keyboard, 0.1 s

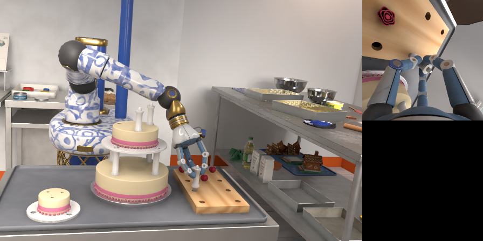R 87 394 1099, 43 81 -40, 16 -51 -85, 13, tips 0 -11 146, 9 4 147, -21 11 147. Base. Camera 480, 2 21 98, 100 -9 0

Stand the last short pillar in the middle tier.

> a1 r22 x13
